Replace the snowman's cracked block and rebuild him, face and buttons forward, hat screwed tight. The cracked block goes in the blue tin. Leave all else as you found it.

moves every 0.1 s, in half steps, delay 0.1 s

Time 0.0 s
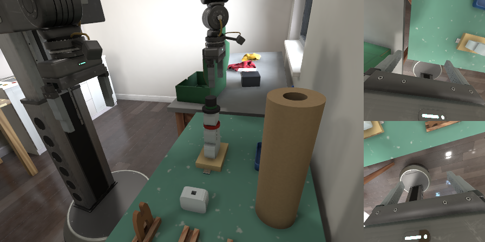C528 R446547352500600500460500409110e413466304 L528563437500600500459500409110e512469490

hold
B505500496
B516500486
B532499472
R505504494 B545498461
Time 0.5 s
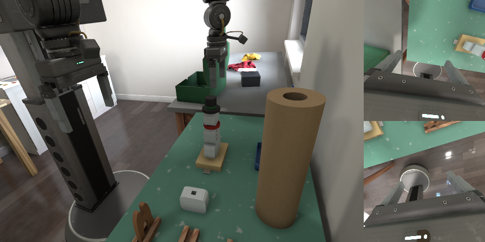C528 R446547350500600500458500409110e413466303 L529563435500600499458500409110e515469487

L507506489 B553498455
B556498454
B551498457
B542498463
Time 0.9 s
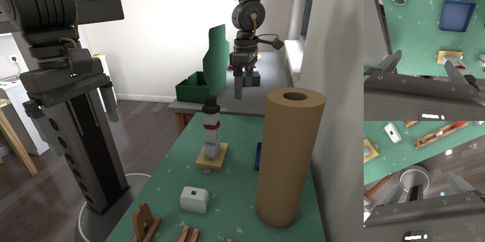C528 R453548330500600500446500416110e413466290 L547564402499600500446500416110e536469461

B527499477
B512500491
R498496507 L497496510
L497496510
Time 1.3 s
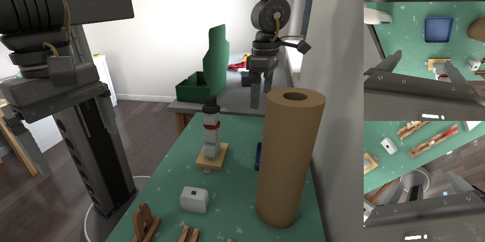C528 R454548321500600501441500419110e412466282 L552564387499600500441500419110e547469443

hold
hold
hold
hold
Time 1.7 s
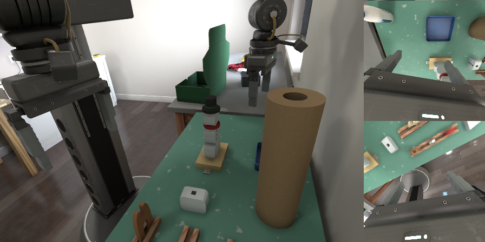C528 R454547322500600500442500419110e412466282 L552563389500600500441500419110e547469444

hold
hold
hold
L500500500500502500500
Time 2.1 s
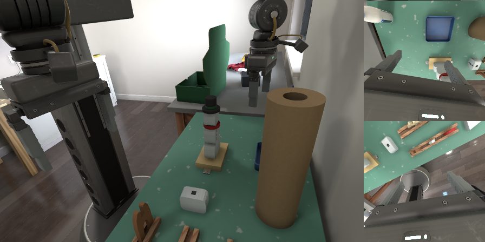C528 R454547322500600500441500419110e412466282 L552563389500600500441500419110e547469444

L498498497500514500500
L493494498500532500500
L486488498500560500500
L480484498502584499500
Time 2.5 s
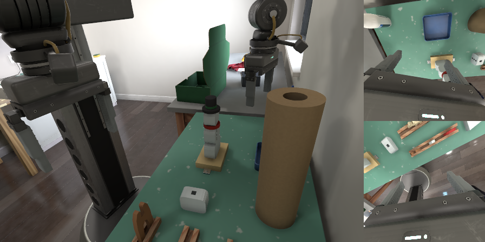C528 R454548322500600500441500419110e412466282 L551563388500600500433500426110e547469444

L478482494500600500500e499466488
L478482494500606500460e499460488
L476482496500608500460
L475482497500610500460
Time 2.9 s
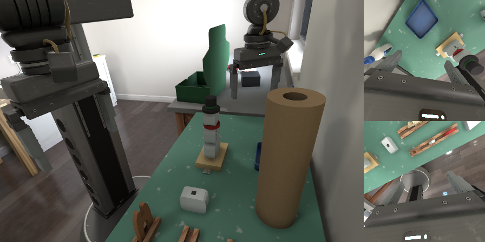C528 R454547322500600500441500419110e412465282 L547559388500600500400500492110e547462442

L476480496500612500460
L478480494500608500471e493462485
L475482494500610500500e492460483
L475480494500610500500e491460485
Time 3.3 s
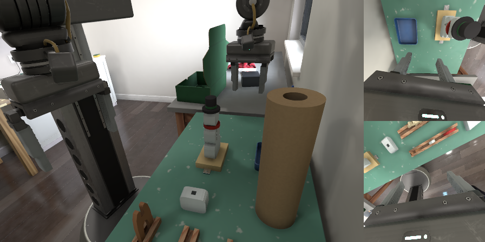C528 R454547322500600500441500419110e412465282 L542555387500600500424500565062e546455440

L476482496502610499500e491462485
L476478496502610499500e488460481
L478480494501610502500e487460480
L476484498501608502500
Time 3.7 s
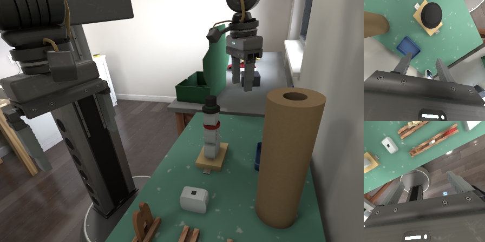C528 R454547322500600500441500419110e412465282 L537551386501600500492500600062e544447436

L476480496500608500500e490476487
L475480494500610500500e494480495
L478482494500610500500
L476482496500612500500e491478492
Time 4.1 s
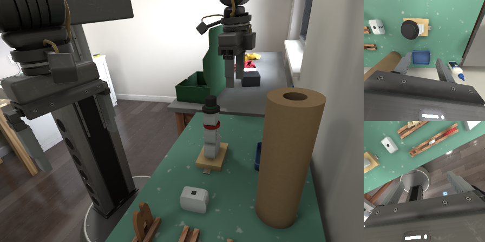C528 R454547322500600500441500419110e412466282 L532548385500600500556500583062e542441433

L476480496500610500500e492480493
L475482494501610502500
L478480494501610502500
L476480496500610500500e491484492
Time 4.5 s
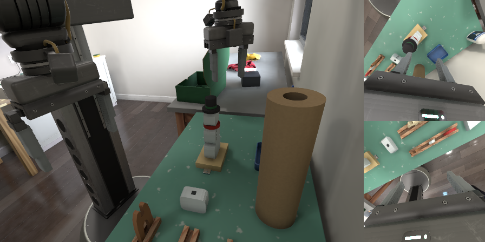C528 R454548322500600500441500419110e412466282 L527544384500600500598500519062e540437431

L475482497500610500500e492486493
L476482496500610500500e486476488
L476480496500610500500e482468486
L476482496500610500500e491486492
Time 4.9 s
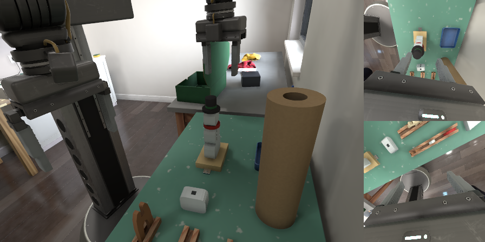C528 R454547322500600500441500419110e412466282 L522540383500600500577500436062e537432429

L475486494501610502500
L478496494501608502500
L479520496500600500500
L480546498500588500500
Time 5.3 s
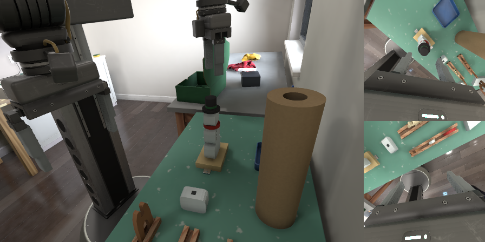C528 R454547322500600500441500419110e412466282 L517538382500600500510500401062e535429427

L486574498500562500500
L493586498500534500500
L500572500500514500500
L500548500
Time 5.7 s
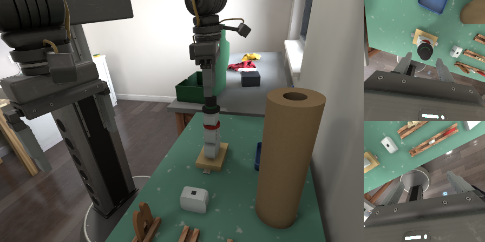C528 R454547322500600500441500419110e412466282 L515553381500600500472500404062e533437421

L501522502
L498506501
hold
hold
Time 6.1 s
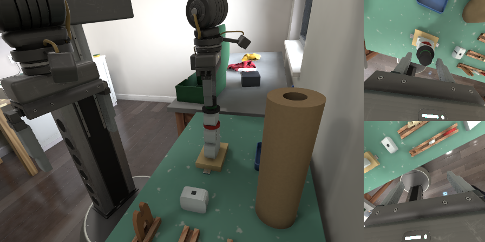C528 R454547322500600500441500419110e412466282 L515557381500600500471500404062e533442420

L502506499500512500480
L500514497500526500500
L500518497500532500500
L499516498500530500500
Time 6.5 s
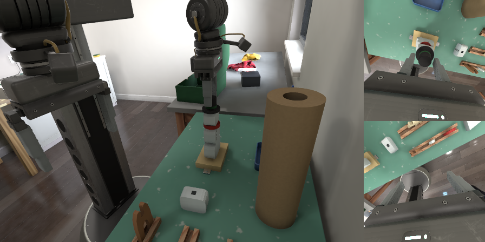C528 R454547322500600500441500419110e412466282 L515558381500600500463500407047e533443419

L500510500500520500500
hold
hold
L500500500499500498460
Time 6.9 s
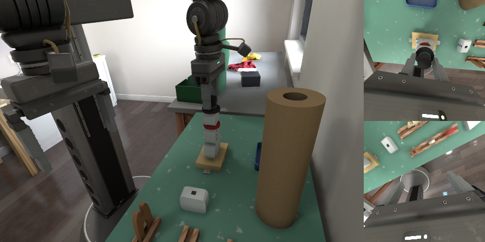C528 R454547322500600500441500419110e412466282 L515561381500600500450500413042e532444418

L500500500499500498460
L500500500500500500460
L500498500500498500469
L500498500500492500500
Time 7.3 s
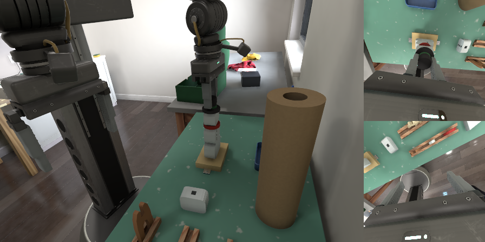C528 R454547322500600500441500419110e412466282 L515561381501600500450500413030e532444418

L500498500500454500500
L498498501500410500500e522532521
L500498500500386500500
L498498501498382501500
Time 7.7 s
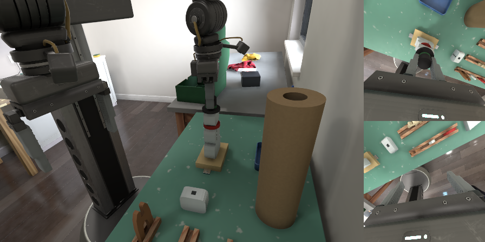C528 R454547322500600500441500419110e412466282 L515561380501600500479500402030e534447420

L500498503498382501500
L500498503498382501500
L500498503498384501500
L500498503497382500500
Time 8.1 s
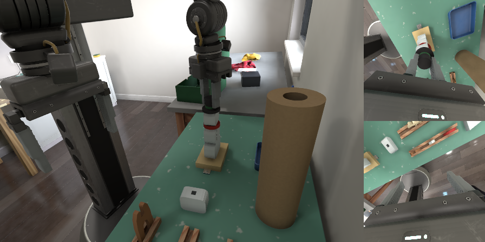C528 R454548322500600500441500419110e412465282 L515561380500600500566500425030e537454423

L500498503497382500500
L500498503499380498500e507520512
L500498503499380498500
L500498503499382498500
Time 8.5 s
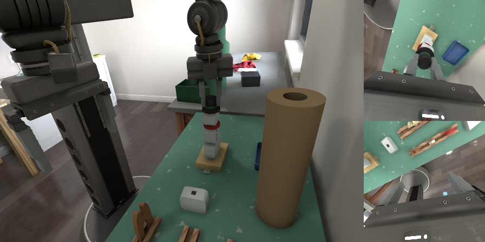C528 R454548322500600500441500419110e412466282 L515561380500600501600500499030e539459426

L500498503499384498500e505516509
L500498503499382498500
L500498503499382498500
L498498501499382498500
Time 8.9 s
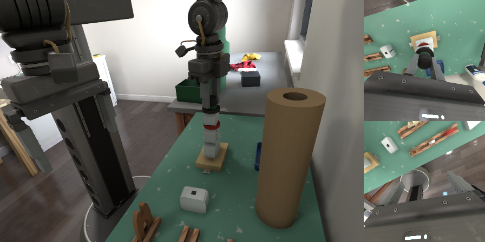C528 R454548322500600500441500419110e412466282 L515561380499600500567500574030e540463428

L498498501500384497500e501508504
L498498501500384497500e499500498
L498498501500382497500e498490494
L498498501500382497500
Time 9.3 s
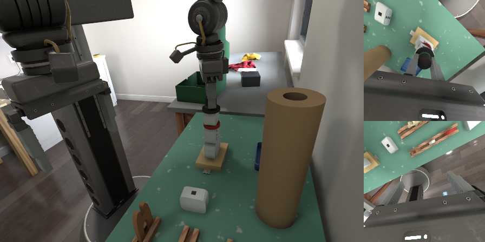C528 R454547322500600500441500419110e412466282 L515561380499600500491500600030e541467429

L498498501500382497500e499496498
L498498501502380499500e498498497
L498498501502382499500e497490492
L498498501502382499500e499496498
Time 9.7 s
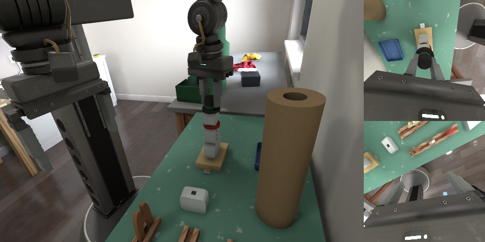C528 R454547322500600500441500419110e412466282 L515561381500600499420500560030e541466430

L498498501502384499500e499500498
L498498501502382499500e499496498
L498498501500380500500
L498498501500390500500e501512504
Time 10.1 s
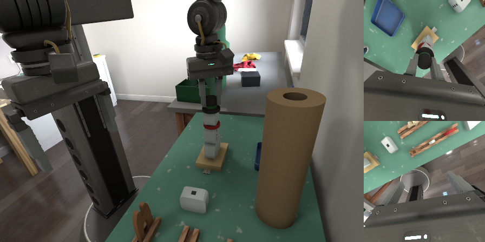C528 R454548322500600500441500419110e412466282 L515561381500600500402500481030e541466429

L498498501500428500500
hold
hold
hold
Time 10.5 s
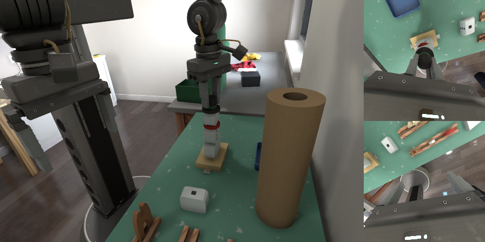C528 R454547322500600500441500419110e412466282 L515561381500600500418500442030e541468430

L498498501500500500512
hold
hold
hold
L500500500500524500500
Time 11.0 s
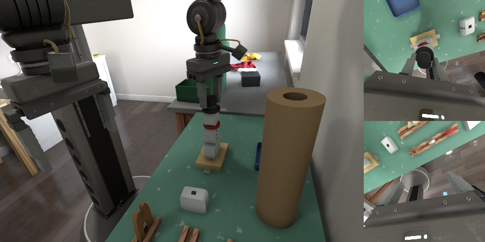C528 R454547322500600500441500419110e412466282 L515560381500600500418500442042e541468430

L502500499502566499500
L502500499502600499500
L500500500500612500500e497474490
L498500501500614500500
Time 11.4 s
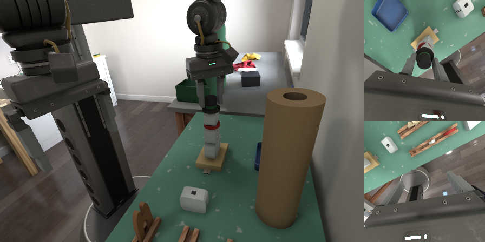C528 R454547322500600500441500419110e412466282 L515560380501600500402501478042e540466429

L500498500500614500500
L498498501501614502500e495470491
L501498502500614500500
L500500500500612500500
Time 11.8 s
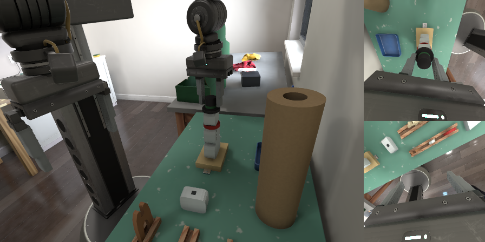C528 R454548322500600500441500419110e412466282 L515560381500600500423500564042e540460427

L500500500500612500500
L500500500502614499500e489472483
L500500500502614499500
L500500500500616500500
